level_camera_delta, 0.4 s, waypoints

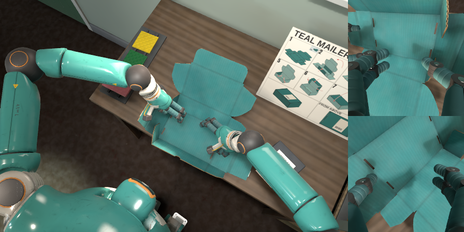R 56 947 225, -40 87 29, -41 -46 79, 92, tips 0 -57 145, 12 52 147, -12 53 147. L -81 897 296, 32 93 -17, -83 36 43, 53, tips 0 35 145, 12 -35 147, -12 -35 146. Base. Camera 1042, -8 95 31, 100 8 0

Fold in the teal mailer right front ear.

R522490444486551517498t500502500i500500500m500501500 L535578480503500497495t500499500i500502500m500502501 B500500500
